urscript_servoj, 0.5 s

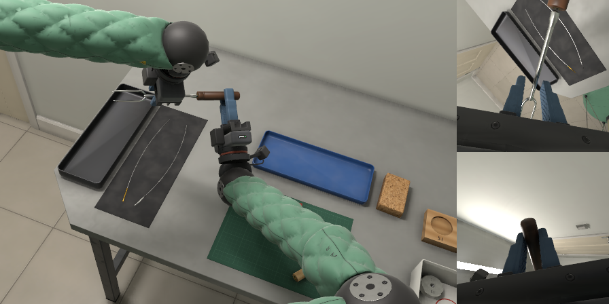R joints -52 116 23 109 110 66 90, 835 -465 252, 82 29 49, 37 37 -85, 18. L joints 119 -13 -108 68 -76 94 9, 765 -321 289, 28 34 -90, -86 -33 -40, 24. Torso joints 562. Camera 55 -527 1018, 63 3 -78, 16 -98 9
servoj([-0.9090, 2.0326, 0.4067, 1.9028, 1.9185, 1.1433, 1.5622]) # right
rq_move(212) # right
servoj([2.0771, -0.2337, -1.8864, 1.1949, -1.3260, 1.6481, 0.1553]) # left
rq_move(200) # left
set_torso([0.562])

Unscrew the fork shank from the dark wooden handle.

servoj([-0.9110, 2.0348, 0.4080, 1.9020, 1.9222, 1.1427, 1.5614]) # right
rq_move(255) # right
servoj([2.1852, -0.2989, -2.0141, 1.3336, -1.5568, 1.5970, 0.2819]) # left
rq_move(255) # left
